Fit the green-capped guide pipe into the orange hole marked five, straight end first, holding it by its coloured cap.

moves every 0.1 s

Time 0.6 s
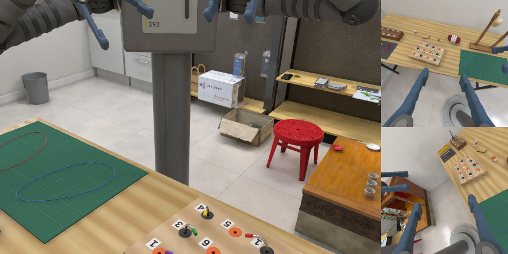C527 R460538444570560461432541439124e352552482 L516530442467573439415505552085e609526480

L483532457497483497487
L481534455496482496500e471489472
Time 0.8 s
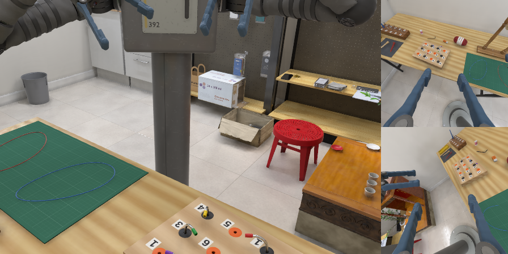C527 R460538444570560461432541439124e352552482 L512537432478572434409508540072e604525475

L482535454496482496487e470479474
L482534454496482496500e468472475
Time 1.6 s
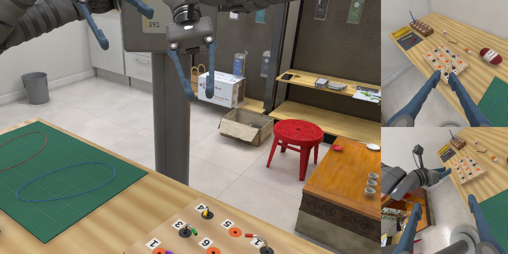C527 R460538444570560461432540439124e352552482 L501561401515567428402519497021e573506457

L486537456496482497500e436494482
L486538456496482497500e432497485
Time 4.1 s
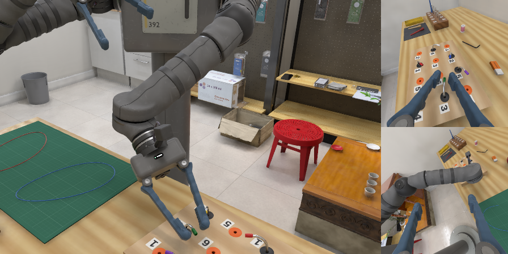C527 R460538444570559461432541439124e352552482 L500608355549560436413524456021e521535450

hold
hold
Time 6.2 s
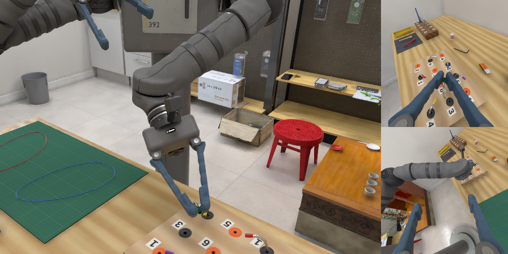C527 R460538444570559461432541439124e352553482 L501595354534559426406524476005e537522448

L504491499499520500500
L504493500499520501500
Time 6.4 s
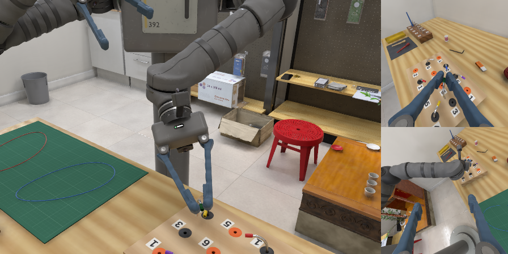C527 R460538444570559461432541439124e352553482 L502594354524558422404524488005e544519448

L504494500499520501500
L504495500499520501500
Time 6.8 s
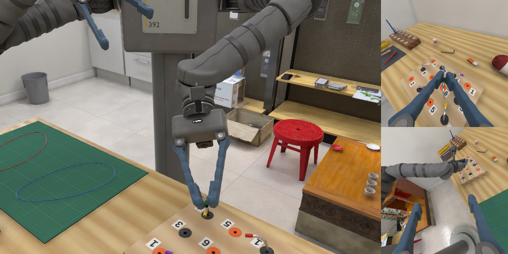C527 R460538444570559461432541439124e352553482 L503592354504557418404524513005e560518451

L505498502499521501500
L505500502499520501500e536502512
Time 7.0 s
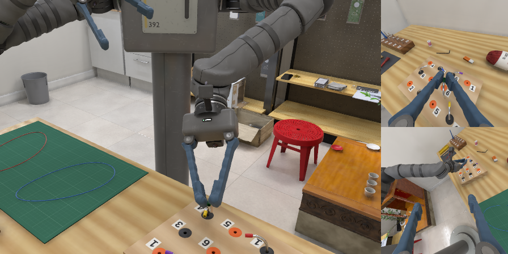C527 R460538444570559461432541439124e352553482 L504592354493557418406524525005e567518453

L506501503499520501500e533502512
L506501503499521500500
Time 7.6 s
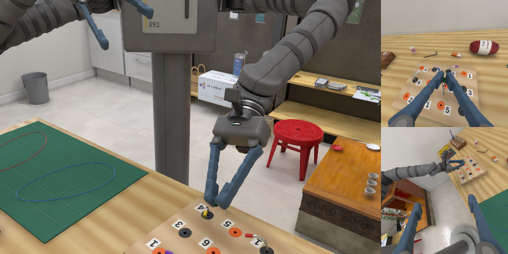C527 R460538444570559461432541439124e352553482 L507593356465556425420524555005e583521459

L506507504499518501500e510500506
L504508504499516500500e502493501
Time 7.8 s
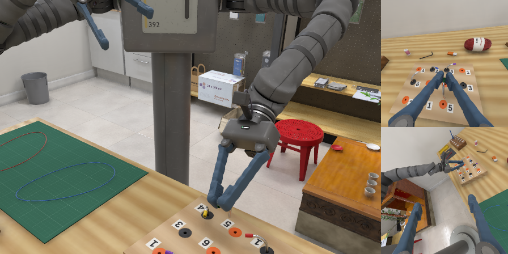C527 R460538444570559461432541439124e352553482 L508595357454555430429524566005e585522461

L504508503499514500500
L503510504500512500500
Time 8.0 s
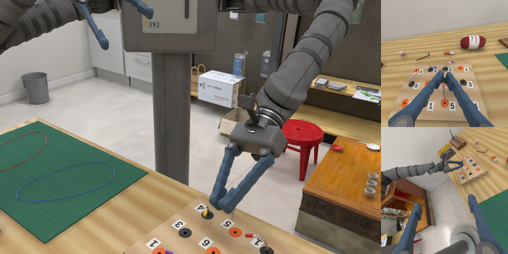C527 R460538444570559461432541439124e352553482 L509596358448554434435525572005e585520461

L503510503500510500500
L503512502500507500500
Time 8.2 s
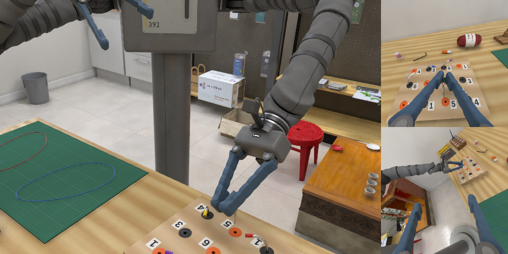C527 R460538444570560461432541439124e352552482 L509598359444554437439525575005e583518460

L503513501
L502513501
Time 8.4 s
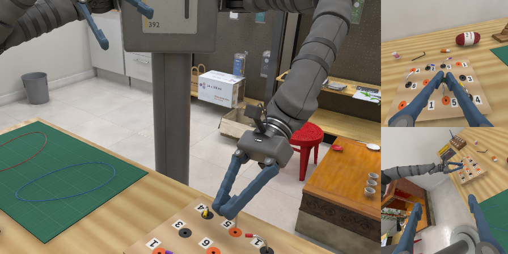C527 R460538444570560461432541439124e352552482 L510600359443554438441525577005e582518459

L500510500
L500506500
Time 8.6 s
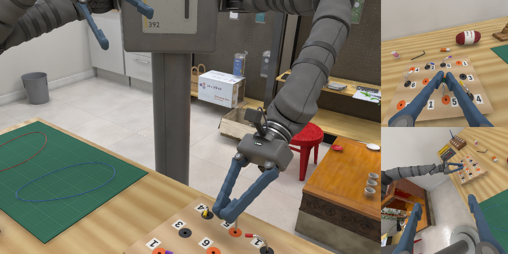C527 R460538444570559461432541439124e352552482 L510603359443554438441525577005e582520459

hold
hold
hold
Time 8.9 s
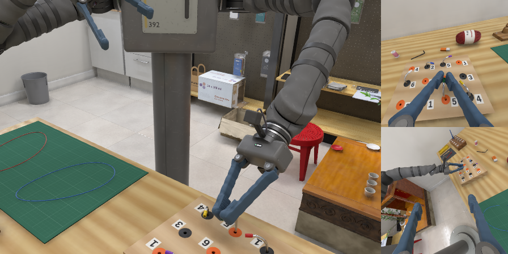C527 R460538444570559461432541439124e352553482 L510603359443554438441525576005e582521459

hold
L500501501
L500502502
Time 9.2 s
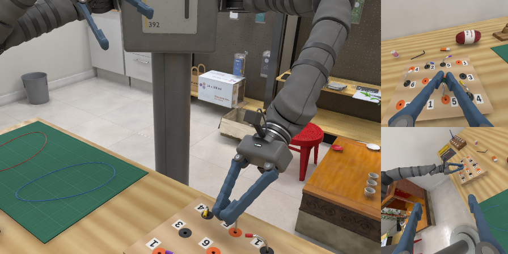C527 R460538444570559461432541439124e352553482 L510603359443554438441525576005e582521459

L500504502
L500504501
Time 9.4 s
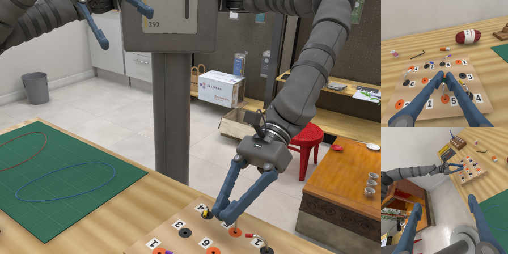C527 R460538444570559461432541439124e352553482 L510604359443554438441525576005e582521459

L500505501
L500505500
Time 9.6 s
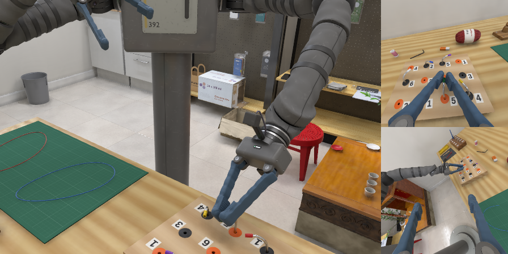C527 R460538444570559461432541439124e352553482 L510605359443554438441525576005e583522459

L500506500
L500506500
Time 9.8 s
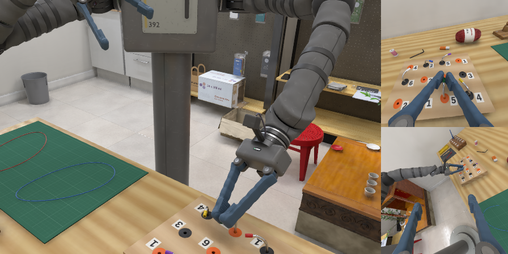C527 R460538444570559461432541439124e352553482 L510606359443554438441525576005e582523459

L500506500
L500506500
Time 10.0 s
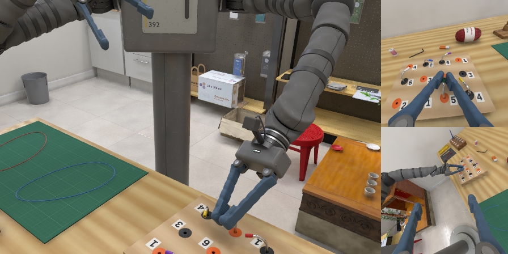C527 R460538444570559461432541439124e352553482 L510607359443554438441525576005e582524459

L500505500
L500503500
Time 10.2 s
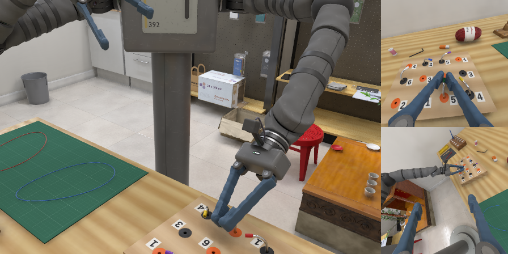C527 R460538444570559461432541439124e352552482 L510608359443554438441525576005e582525459

hold
hold
L500501500
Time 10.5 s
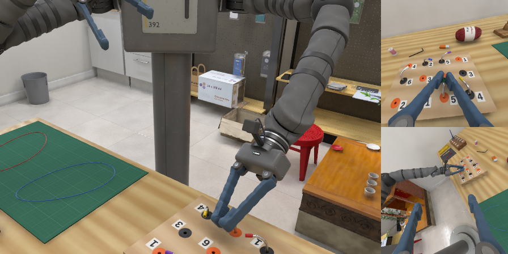C527 R460538444570559461432541439124e352552482 L510608359443554438441525576005e582525459

L500502500
L500503500
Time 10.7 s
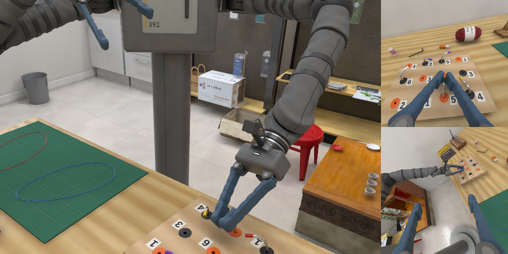C527 R460538444570559461432541439124e352552482 L510608359443554438441525576005e582526459

hold
hold
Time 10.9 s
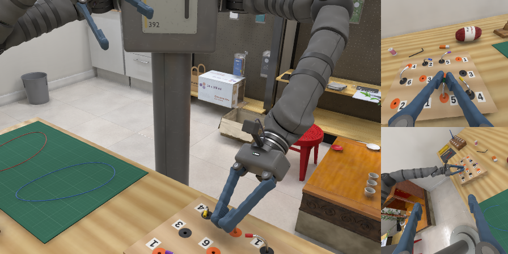C527 R460538444570559461432541439124e352553482 L510608359443554438441525576005e582526459

L500500500
hold
hold
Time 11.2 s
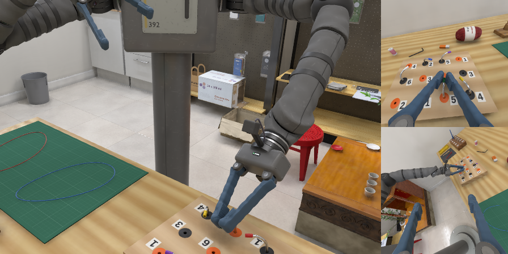C527 R460538444570559461432541439124e352553482 L510608359443554438440525576005e582526459

hold
L500500500
hold
L501500501500500500515
hold
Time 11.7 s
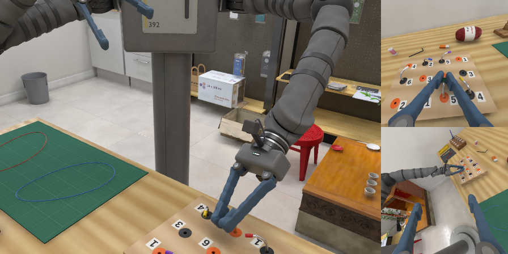C527 R460538444570559461432541439124e352553482 L510608359443554438441525576005e582526459

hold
L500500500
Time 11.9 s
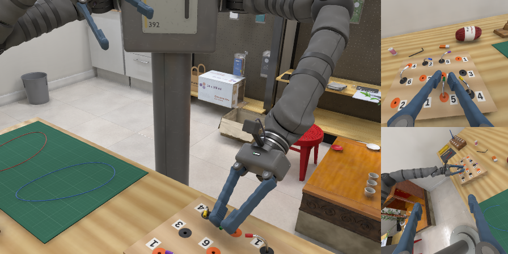C527 R460538444570559461432541439124e352553482 L510608359443554438441525576021e583526459

hold
hold
L501499501
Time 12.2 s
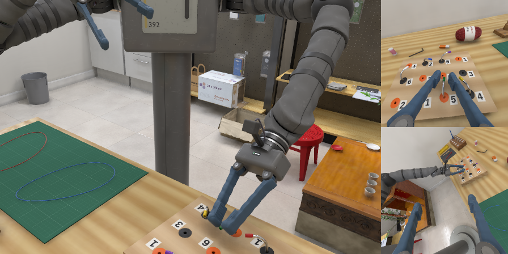C527 R460538444570559461432541439124e352553482 L510608359443554438441525576021e582526459

L504496504
L508491509500500500535
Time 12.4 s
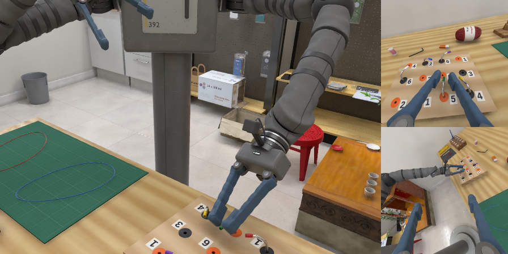C527 R460538444570559461432541439124e352553482 L510608360443554438441525576021e583525460

L513484514
L518476519
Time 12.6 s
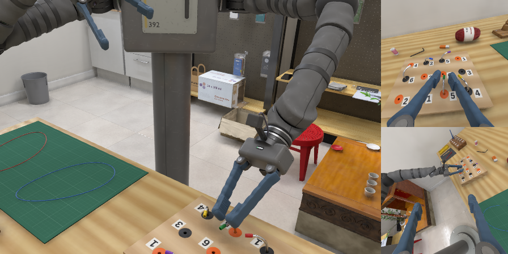C527 R460538444570559461432541439124e352553482 L513605362443554438440525576026e587523462

L522465523
L523457525
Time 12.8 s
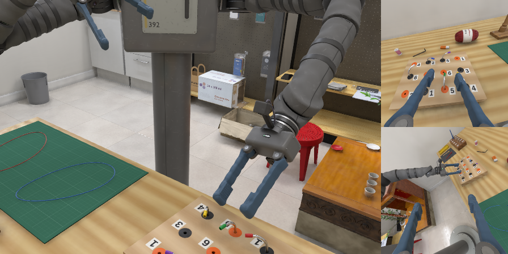C527 R460538444570559461432541439124e352553482 L517599366443554438440525576056e592519465

L521452524
L518456521
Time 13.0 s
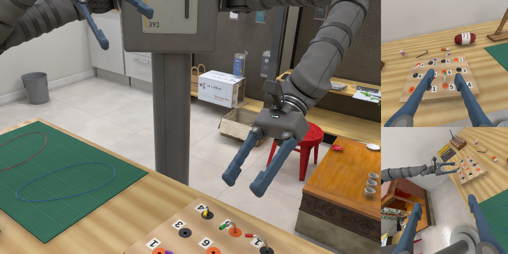C527 R460538444570559461432541439124e352553482 L521591371443554438440525576056e597511470

L513465515
L508478509
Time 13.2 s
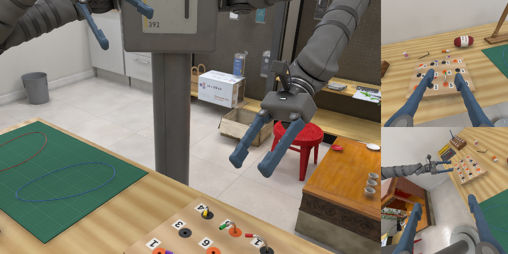C527 R460538444570559461432541439124e352553482 L523583374443554438440525576056e598503474

hold
L500497501
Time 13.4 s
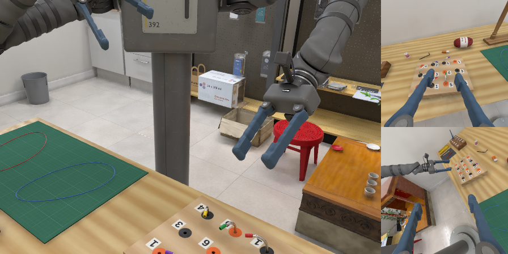C527 R460538444570559461432541439124e352553482 L524581375443554438440525576056e598500475

hold
hold
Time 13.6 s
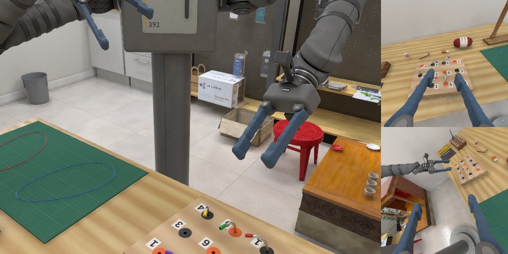C527 R460538444570559461432541439124e352553482 L524581375443554438441525576056e598500475

hold
hold
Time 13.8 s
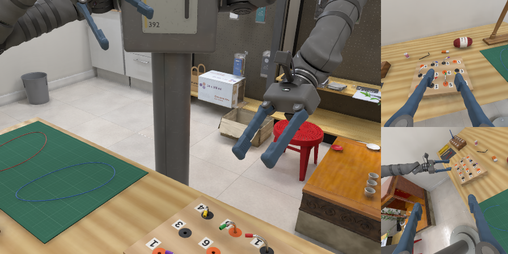C527 R460538444570560461432541439124e352552482 L524581375443554438441525576056e598499474

hold
hold
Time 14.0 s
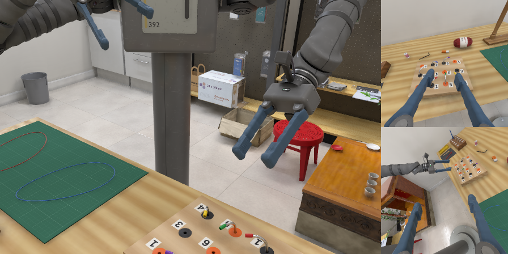C527 R460538444570559461432541439124e352552482 L524581375443554438441525576056e598499474

hold
hold
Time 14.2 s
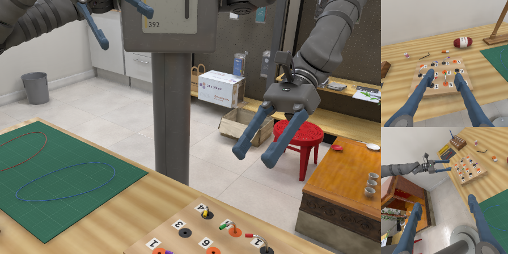C527 R460538444570559461432541439124e352552482 L524581375443554438441525576056e598499474

hold
hold
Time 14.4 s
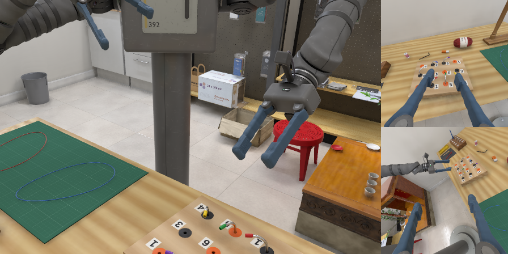C527 R460538444570559461432541439124e352552482 L524581375443554438441525576056e598499474

done
